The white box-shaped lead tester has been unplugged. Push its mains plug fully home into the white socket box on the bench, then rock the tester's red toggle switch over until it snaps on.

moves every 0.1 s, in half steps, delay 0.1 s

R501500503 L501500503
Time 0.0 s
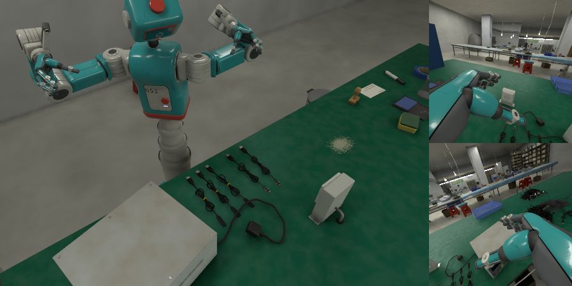C544 R413580388590536476475500403063t510492581i514569582m503570583r492570580l481569568e371614436 L522584435498545411403520512064t510508581i514431582m503430583r492430580l481431568e531609495

R499504502 L499504502
R499514502e495512504 L499514502e496512502
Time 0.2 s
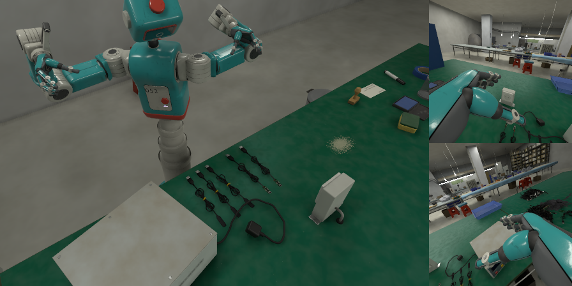C544 R413580388590536476475500403063t510492581i514569582m503570583r492570580l481569568e371614436 L522584434498545411403520512064t510508581i514431582m503430583r492430580l481431568e531609495

R499530502e491524504 L499528502e492528505
R499544502e492538502 L499542502e492542505
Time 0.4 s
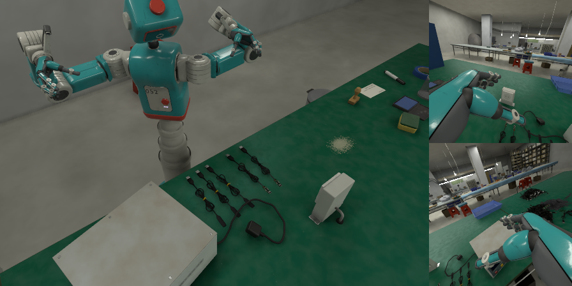C544 R413583388590536476475500403063t510492581i514569582m503570583r492570580l481569568e370617436 L522587434498545411403520512064t510508581i514431582m503430583r492430580l481431568e530612495

R499552502e490546505 L499552502e492550505
R499554502e491548504 L499556502e493552503
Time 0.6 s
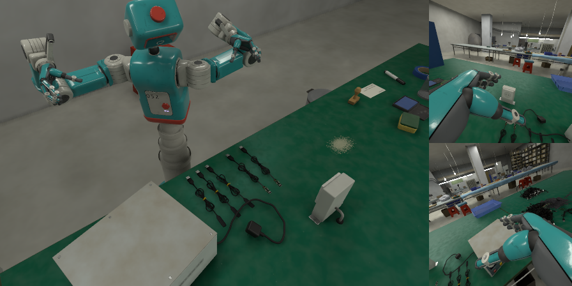C544 R413587387590536476475500403063t510492581i514569582m503570583r492570580l481569568e370619437 L521591434498545411403520512064t510508581i514431582m503430583r492430580l481431568e530615496

R499548502500500500500e494546499 L501548503e495550501
R501544503e497544498 L501544503e495546501
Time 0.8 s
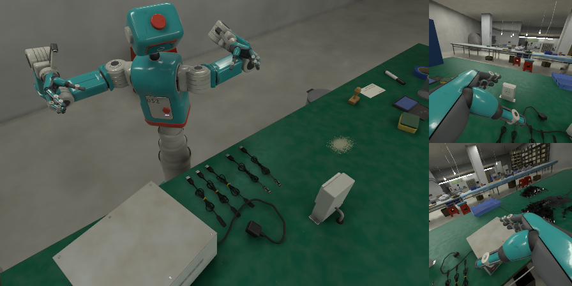C544 R413593387590536476475500403063t510492581i514569582m503570583r492570580l481569568e368624437 L521597434498546411403519513064t510508581i514431582m503430583r492430580l481431568e529621496

R501544503e497544498 L501544503e495546501
R501544503e497544498 L501544503e495546501
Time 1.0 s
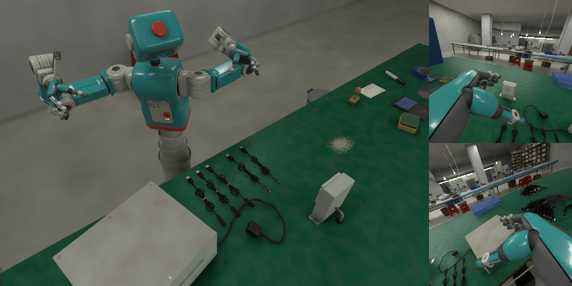C544 R413598387590536476475500403063t510492581i514569582m503570583r492570580l481569568e368629437 L522602434498545411403520512064t510508581i514431582m503430583r492430580l481431568e528626496

R501540503e497542498 L501542503e494542499
R500538504e497538498 L500538504e494540499
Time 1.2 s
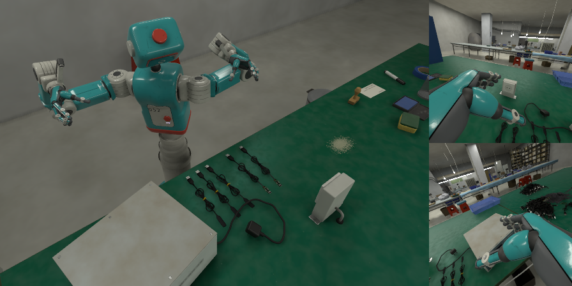C544 R413603387590536476475500403063t510492581i514569582m503570583r492570580l481569568e367633437 L522606434498545411403520512064t510508581i514431582m503430583r492430580l481431568e527631497

R500534504e498538496 L500536504e493538500
R500528504e499532495 L500530504e492532502
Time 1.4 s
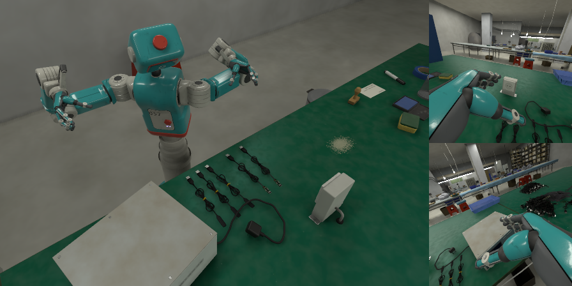C544 R413608387590536476475500403063t510492581i514569582m503570583r492570580l481569568e367639437 L522611434498545411403520512064t510508581i514431582m503430583r492430580l481431568e526638497

R500514504e501520494 L500516504e492520502
hold
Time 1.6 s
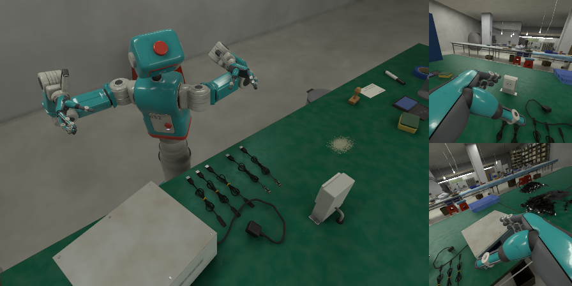C544 R413610388590536476475500403063t510492581i514569582m503570583r492570580l481569568e367641436 L521613434498545411403520512064t510508581i514431582m503430583r492430580l481431568e526640497

hold
hold
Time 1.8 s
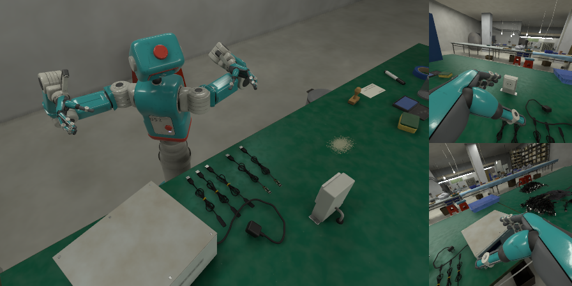C544 R413609388590536476475500403063t510492581i514569582m503570583r492570580l481569568e367642436 L522613435498545411403520512064t510508581i514431582m503430583r492430580l481431568e525641497

hold
hold
L504496489503506495500e516494481
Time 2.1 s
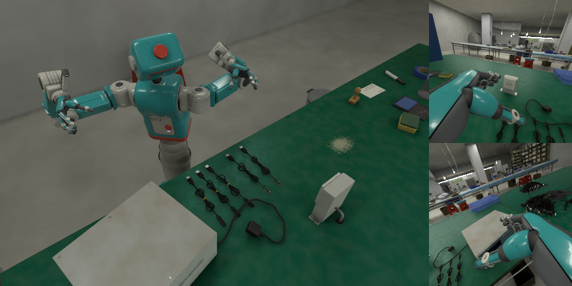C544 R413609388590536476475500403063t510492581i514569582m503570583r492570580l481569568e367642436 L522613435498545411403520512064t510508581i514431582m503430583r492430580l481431568e525641497

L507490474505510487500e530488462
L510486457510516480500e531482456
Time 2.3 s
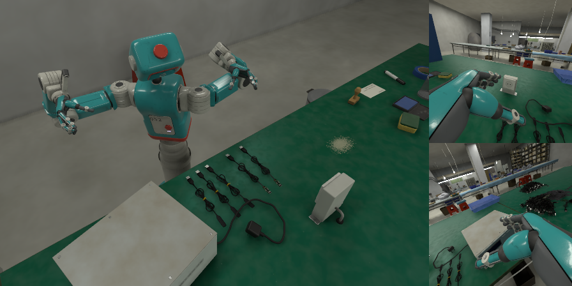C544 R413609388590536476475500403063t510492581i514569582m503570583r492570580l481569568e367642436 L522613433497547412404522515064t510508581i514431582m503430583r492430580l481431568e528640494

L511486446512520477500e526480457
L514486438513522475500e524480456
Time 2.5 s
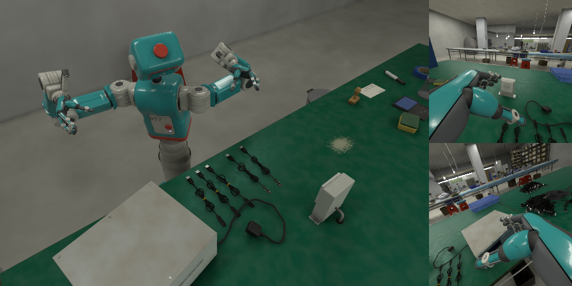C544 R413610388590536476475500403063t510492581i514569582m503570583r492570580l481569568e367642436 L523612428495550414407529522064t510508581i514431582m503430583r492430580l481431568e531638489

L512490433511522474500e524484452
L510498429512524472500
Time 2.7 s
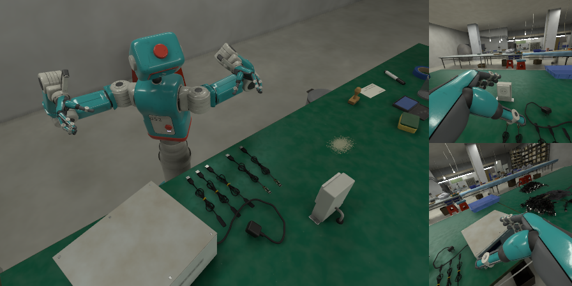C544 R413610388590536476475500403063t510492581i514569582m503570583r492570580l481569568e367642436 L524611423493554416411534529064t510508581i514431582m503430583r492430580l481431568e532637487

L508504428512524472500
L505510429514522473500
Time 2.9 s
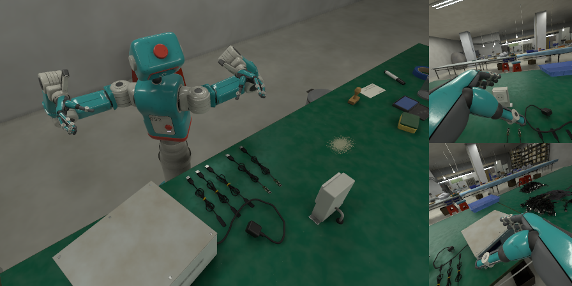C544 R413610388590536476475500403063t510492581i514569582m503570583r492570580l481569568e367642436 L525611413491560420419543541064t510508581i514431582m503430583r492430580l481431568e535635479

L504516428513522475500
L501520428511522474500
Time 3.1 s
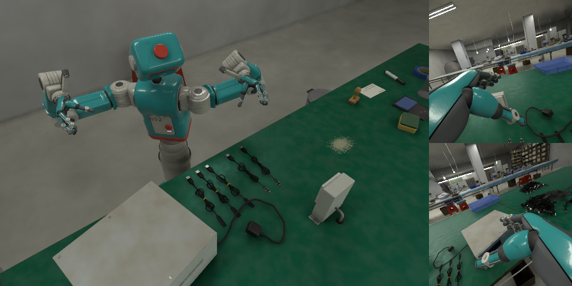C544 R413610388590536476475500403063t510492581i514569582m503570583r492570580l481569568e367642436 L526612407491563423425547547064t510508581i514431582m503430583r492430580l481431568e536635477

L500524430512522472500
L498530433514524473500
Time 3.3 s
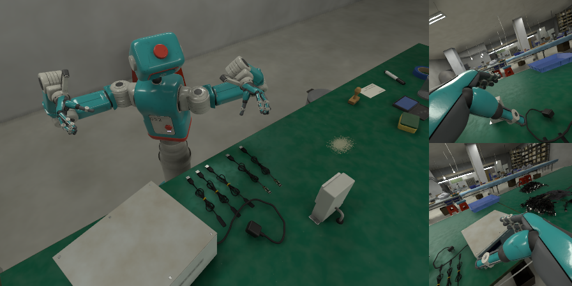C544 R413610388590536476475500403063t510492581i514569582m503570583r492570580l481569568e367642436 L526614399491567427434551555064t510508581i514431582m503430583r492430580l481431568e537634472

L496534437514524473500
L494534440511522474500
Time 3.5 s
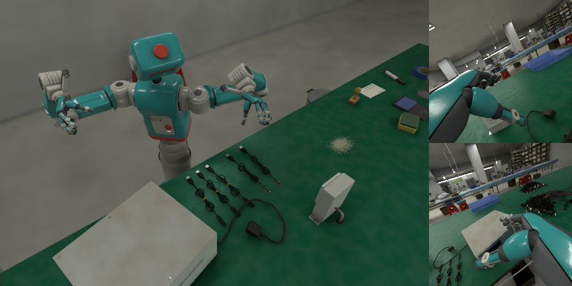C544 R413610388590536476475500403063t510492581i514569582m503570583r492570580l481569568e367642436 L526617392492572431444554563064t510508581i514431582m503430583r492430580l481431568e538634467

L493536445511522474500
L491538448514524473500
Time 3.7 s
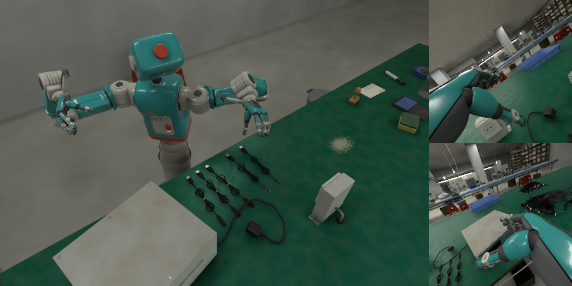C544 R413610388590536476475500403063t510492581i514569582m503570583r492570580l481569568e367642436 L526621385493576435455556570064t510508581i514431582m503430583r492430580l481431568e539635462

L492540451514524473500
L492542455512522472500
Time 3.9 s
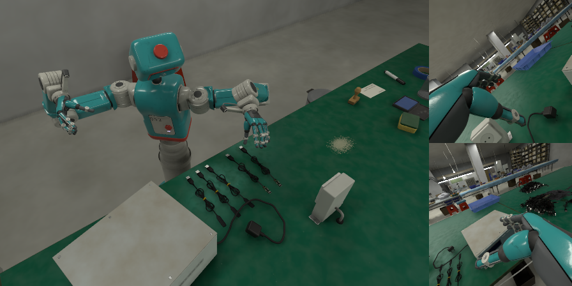C544 R413610388590536476475500403063t510492581i514569582m503570583r492570580l481569568e367642436 L525626378496580440470556577064t510508581i514431582m503430583r492430580l481431568e539638454

L492542458512522472500
L492542463514522473500
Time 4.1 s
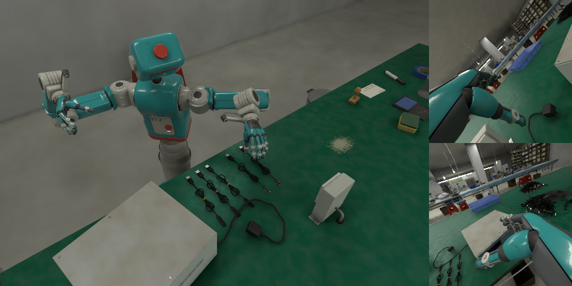C544 R413610388590536476475500403063t510492581i514569582m503570583r492570580l481569568e367642436 L524630374499582443479555581064t510508581i514431582m503430583r492430580l481431568e539639452

L491542464513524475500
L492540467511524474500
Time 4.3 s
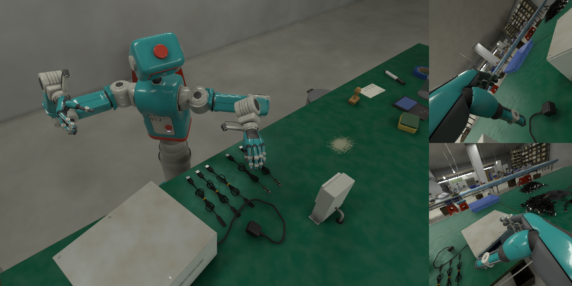C544 R413610388590536476475500403063t510492581i514569582m503570583r492570580l481569568e367642436 L523635370502585447491553585064t510508581i514431582m503430583r492430580l481431568e538642447

L494540471512522472500
L495540474514522473500
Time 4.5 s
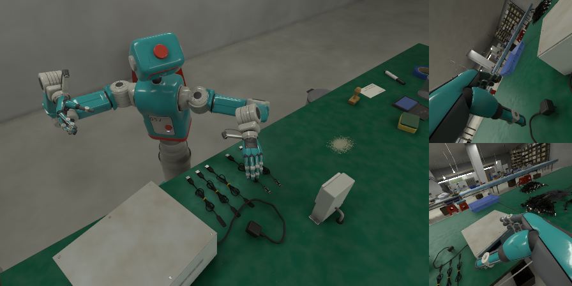C544 R413610388590536476475500403063t510492581i514569582m503570583r492570580l481569568e367642436 L523639366506587450504549587064t510508581i514431582m503430583r492430580l481431568e537644443

L495540474514522473500
L497538475514524473500
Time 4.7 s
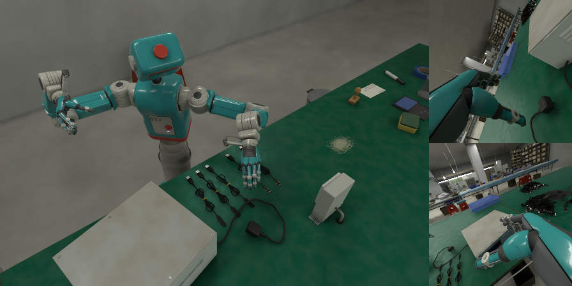C544 R413610388590536476475500403063t510492581i514569582m503570583r492570580l481569568e367642436 L522644363511588454516544588064t510508581i514431582m503430583r492430580l481431568e535646440

L499536478512524472500
L500536481512522472500
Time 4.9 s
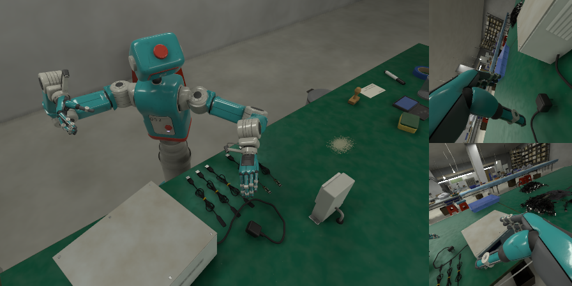C544 R413610388590536476475500403063t510492581i514569582m503570583r492570580l481569568e367642436 L522648360515589458527537589064t510508581i514431582m503430583r492430580l481431568e534648436

L502538480512522472500
L506548478512520477500
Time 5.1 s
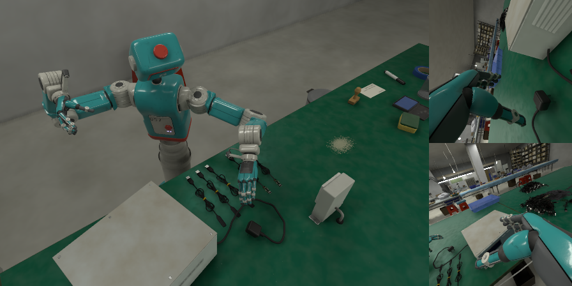C544 R413610388590536476475500403063t510492581i514569582m503570583r492570580l481569568e367642436 L522652358521589460538530587064t510508581i514431582m503430583r492430580l481431568e532649434

L510558476510518480500
L512556479505510487500
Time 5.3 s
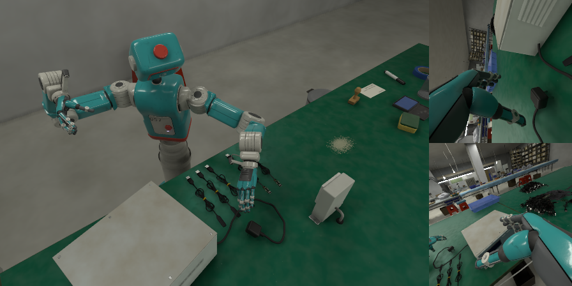C544 R413610388590536476475500403063t510492581i514569582m503570583r492570580l481569568e366642436 L523657355526589462547523585064t510508581i514431582m503430583r492430580l481431568e531651431

L511546486
L508526495
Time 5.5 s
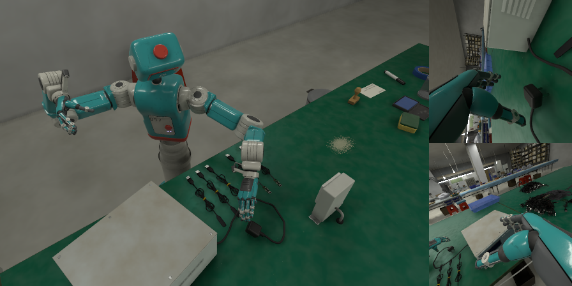C544 R413610388590536476475500403063t510492581i514569582m503570583r492570580l481569568e366642436 L525663352529588463552518583064t510508581i514431582m503430583r492430580l481431568e529652430

hold
hold
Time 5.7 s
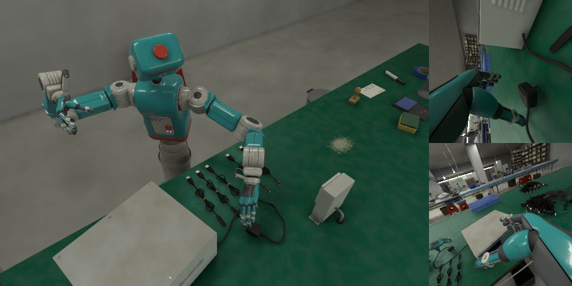C544 R413610388590536476475500403063t510492581i514569582m503570583r492570580l481569568e366642436 L526667351529588463552518584064t510508581i514431582m503430583r492430580l481431568e529653429

hold
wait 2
L497496505
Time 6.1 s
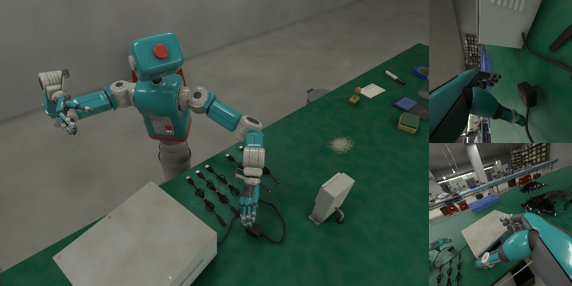C544 R413610388590536476475500403063t510492581i514569582m503570583r492570580l481569568e366642436 L526667351529588463552518584064t510508581i514431582m503430583r492430580l481431568e529653429

hold
hold
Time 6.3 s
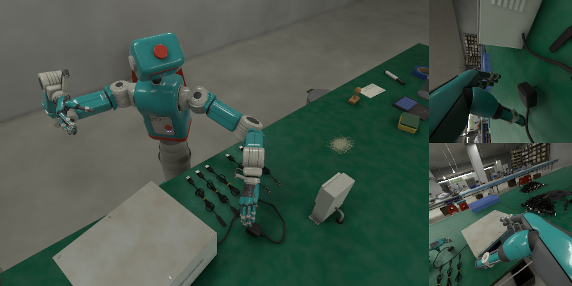C544 R413610388590536476475500403063t510492581i514569582m503570583r492570580l481569568e366642436 L526666351529588463552518584064t510508581i514431582m503430583r492430580l481431568e529653430

L498498503
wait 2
L498506499508496502500t500495501i500502501m500501500r500503500l500502501
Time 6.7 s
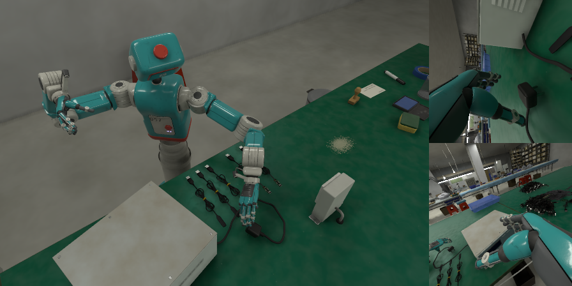C544 R413610388590536476475500403063t510492581i514569582m503570583r492570580l481569568e366642436 L525666351529588463552518584064t510508581i514431582m503430583r492430580l481431568e529653430

L500514493516492505500t500480503i500510503m500506501
L500520488523488504500t500493502i500504501m500503500
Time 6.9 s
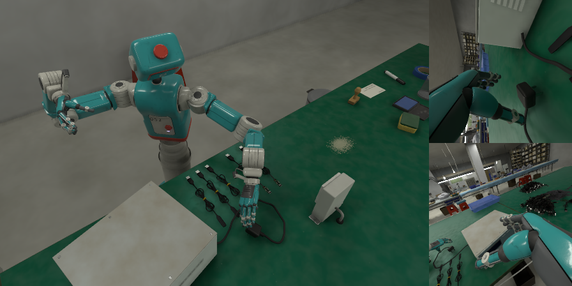C544 R413609388590536476475500403063t510492581i514569582m503570583r492570580l481569568e366642436 L526667351529590467550515585064t510505582i514432583m503431583r492431580l482433568e529653429

L501524487526486504500t501479501i500512502m500507500r500501500
L502528489520488502500t500509498i500496499m500499499
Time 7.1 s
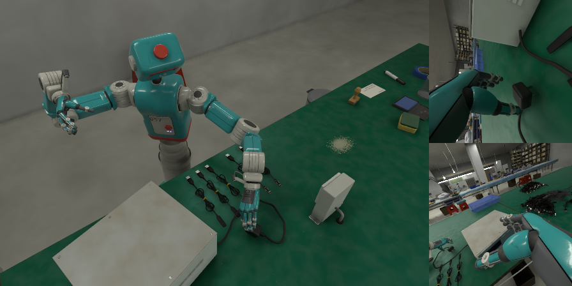C544 R413610388590536476475500403063t510492581i514569582m503570583r492570580l481569568e366642436 L526670349529593476546508588050t510496584i514437584m503434583r492433580l481433569e526653425

L504532493512494503500
L507532497506498501500m500497500
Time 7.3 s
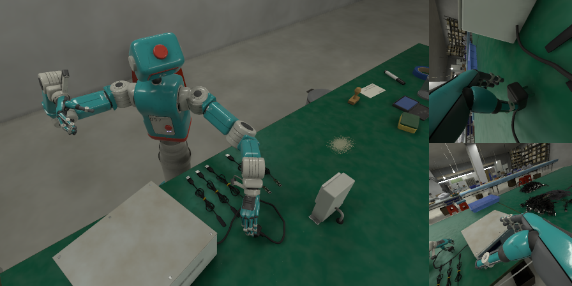C544 R413610388590536476475500403063t510492581i514569582m503570583r492570580l481569568e366642436 L526673348529594484543503590048t510495584i514438584m503435583r492433580l481433569e522653421

L507528500i500498499
L504518500
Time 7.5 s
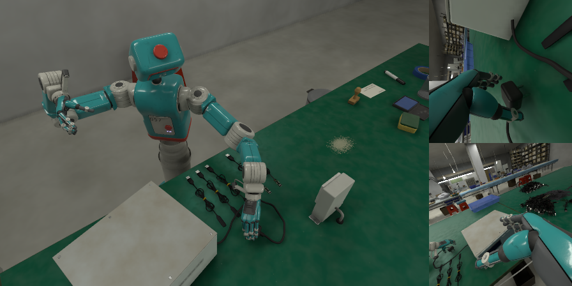C544 R413610388590536476475500403063t510492581i514569582m503570583r492570580l481569568e366642436 L527678347528595486542501591061t510504582i514434583m503433583r492433580l481433569e521654420

L501506503
hold
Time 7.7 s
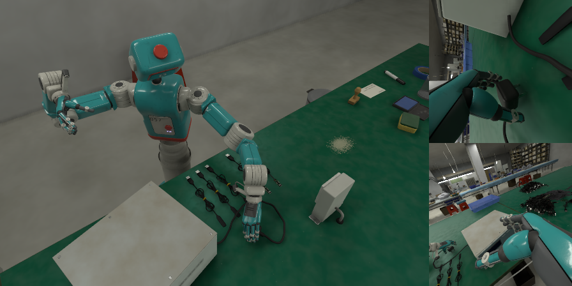C544 R413610388590536476475500403063t510492581i514569582m503570583r492570580l481569568e366642436 L528679347528595486542501591061t510504582i514434583m503433583r492433580l481433569e520654420

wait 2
Lt500494500i500505500m500505500r500505500l500501501
hold
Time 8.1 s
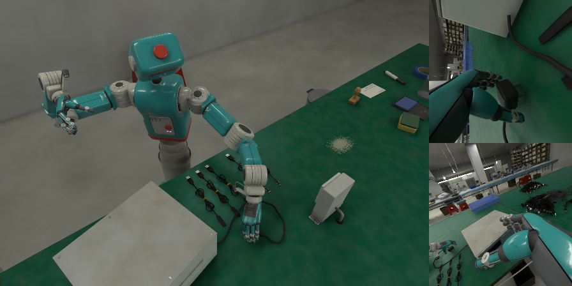C544 R413610388590536476475500403063t510492581i514569582m503570583r492570580l481569568e366642436 L528679347528595486542501591061t510504582i514434583m503433583r492433580l481433569e520654420

Lt500495500i500505500m500505500r500505500
Lt500495500i500505500m500505500r500505500l500503502
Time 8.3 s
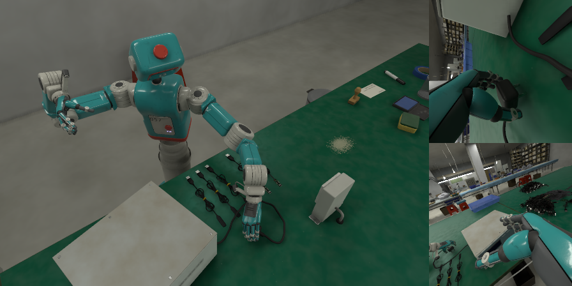C544 R413610388590536476475500403063t510492581i514569582m503570583r492570580l481569568e366642436 L528679347528595486542501591051t510499582i514439583m503438583r492437580l481434569e520654420

Lt500495500i500505500m500505500r500505500l500504502
Lt500495500i500505500m500505500r500505500
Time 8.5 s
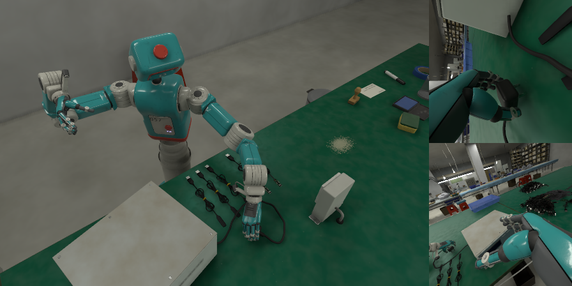C544 R413610388590536476475500403063t510492581i514569582m503570583r492570580l481569568e366642436 L528678347528595486542501591046t510497582i514441583m503441583r492440580l481436570e520654420

Lt500495500i500505500m500505500r500505500l500503501
Lt500495500i500505500m500505500r500505500l501504501
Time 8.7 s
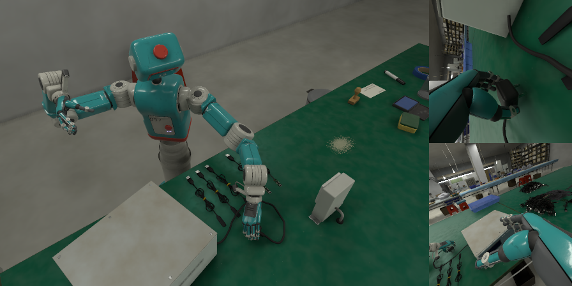C544 R413610388590536476475500403063t510492581i514569582m503570583r492570580l481569568e366642436 L528678347528595486542501591039t510493582i514445583m503444583r492444580l481439571e520654420

Li500505500m500505500r500505500l500505501
Lt500501500i500505500m500505500r500505500l500507500
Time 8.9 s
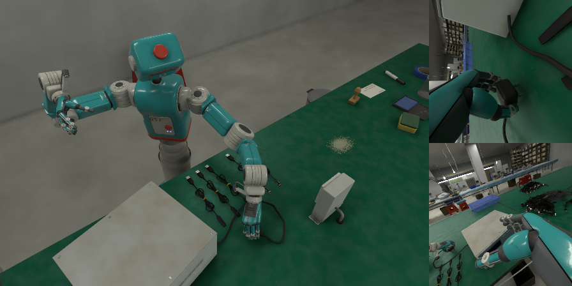C544 R413610388590536476475500403063t510492581i514569582m503570583r492570580l481569568e366642436 L528678347528595486542501591035t510492582i514448583m503447583r492447580l482442572e520654420

Li500500499m500505500r500505500
Lt500496500i500501500m500501500r500505500l500508500
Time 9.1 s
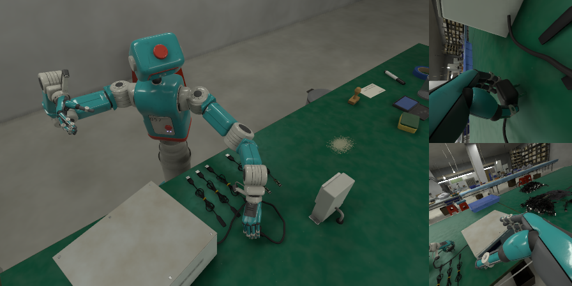C544 R413610388590536476475500403063t510492581i514569582m503570583r492570580l481569568e366642436 L528678347528595486542501591035t510494582i514449583m503450583r492450580l482447572e520654420

Lt501485498i500505499l500506500
Lt502477496i500510499m500502499r500502500
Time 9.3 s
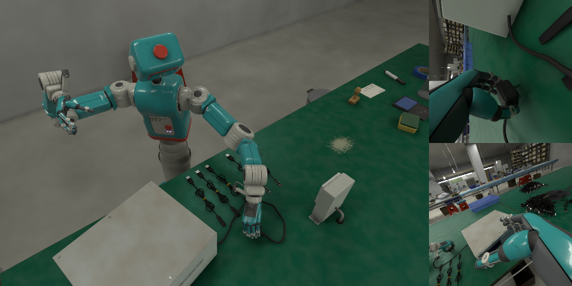C544 R413610388590536476475500403063t510492581i514569582m503570583r492570580l481569568e366642436 L528678347528595486542501591034t510493582i514449583m503450583r492451581l482450572e520654420

L498496503500498500500t501476494i500511498m500505498r500503499
L500478504497496501500i499513497m500507498r500505499l500502500
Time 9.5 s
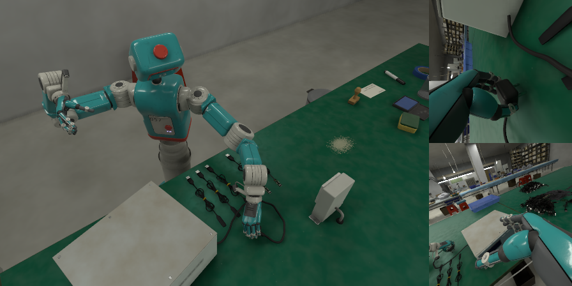C544 R413610388590536476475500403063t510492581i514569582m503570583r492570580l481569568e366642436 L528678347528595486542501591032t511490582i514449583m503449583r492450581l482452572e520654420

L501460505496492502500i499514497m500508498
L505452503491484507500
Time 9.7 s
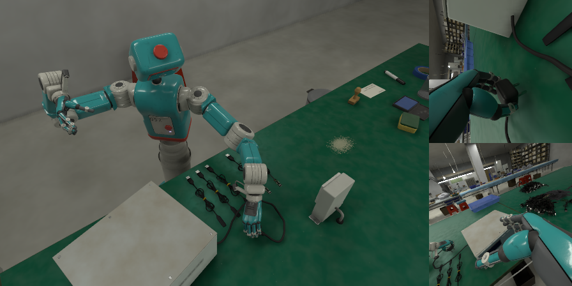C544 R413610388590536476475500403063t510492581i514569582m503570583r492570580l481569568e366642436 L528676347528595485541502591031t511490582i514449583m502449583r491450581l482453572e521653420

L511456502487476511500
L515460502483470513500
